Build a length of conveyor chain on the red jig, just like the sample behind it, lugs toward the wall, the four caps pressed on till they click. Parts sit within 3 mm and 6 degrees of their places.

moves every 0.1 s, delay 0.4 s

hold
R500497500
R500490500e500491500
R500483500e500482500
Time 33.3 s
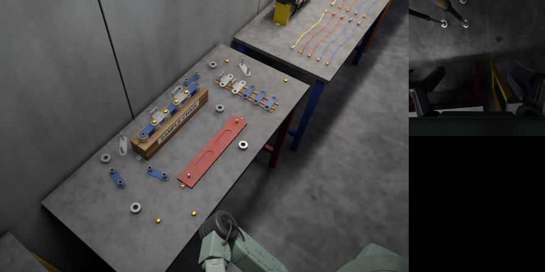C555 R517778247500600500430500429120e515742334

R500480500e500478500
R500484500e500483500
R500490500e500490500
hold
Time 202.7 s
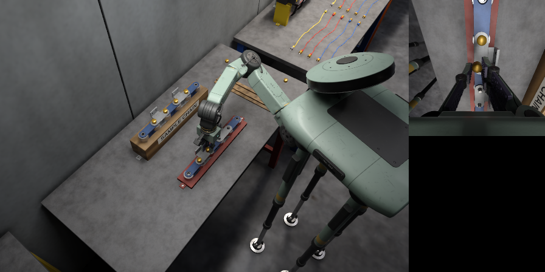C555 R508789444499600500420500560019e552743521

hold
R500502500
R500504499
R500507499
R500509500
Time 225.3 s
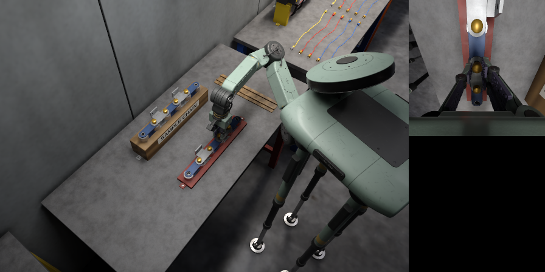C555 R520794461500600500420500560019e576740532

R500508501
hold
R500502501
R500497501
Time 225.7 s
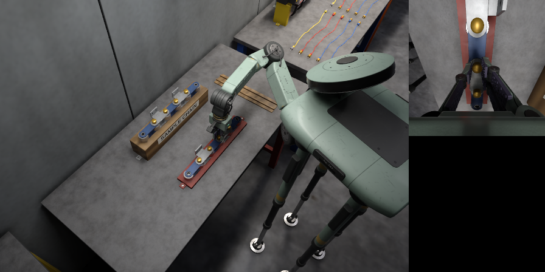C555 R520796461500600500420500560019e576741532

R500496501
hold
hold
R500496501500500500510
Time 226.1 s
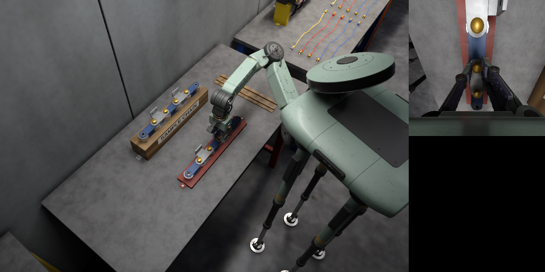C555 R520797461500600500420500560019e576741532

hold
R500498500
hold
R499497500
R500490500
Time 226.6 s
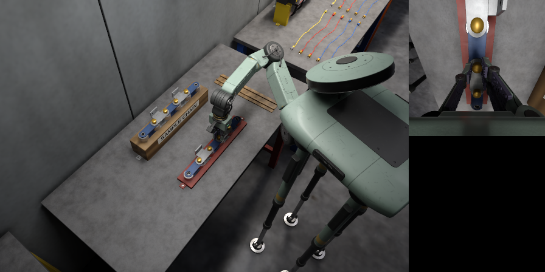C555 R520796461500600500420500560024e576740532

R500480500
R500469500
R500462500
R500460500
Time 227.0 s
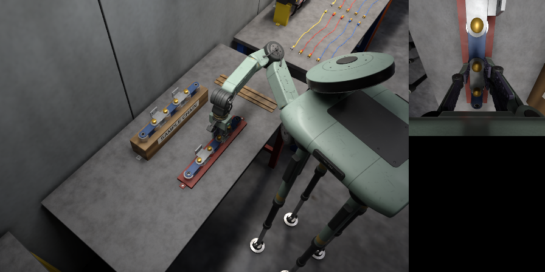C555 R520795461500600500420500560029e576740532

R500465500
R499474500
R499485500
R500494500
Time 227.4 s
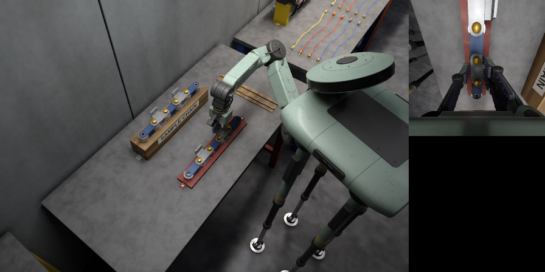C555 R520781461500600500420500560029e578734529

hold
hold
hold
hold
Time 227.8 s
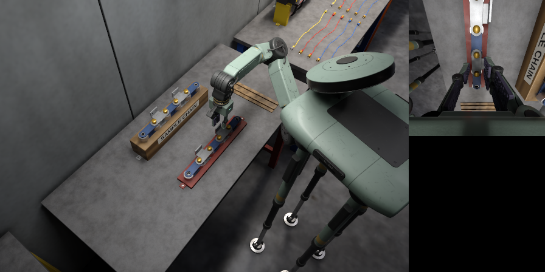C555 R520772461500600500420500560029e578731528

hold
hold
hold
hold
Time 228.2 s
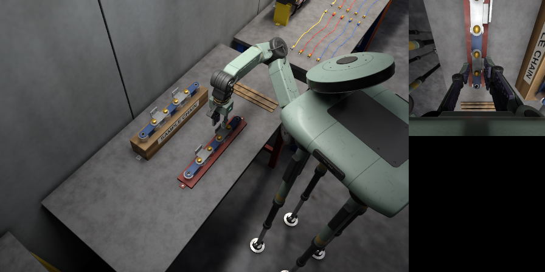C555 R520772461500600500420500560029e578731528

hold
hold
hold
hold
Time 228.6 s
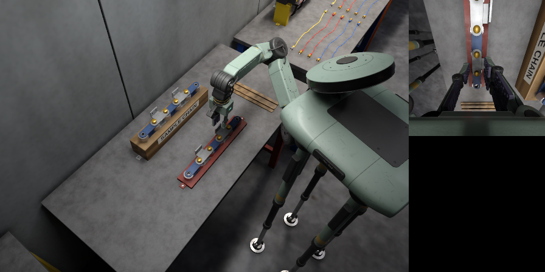C555 R520772461500600500420500560029e578731528

done
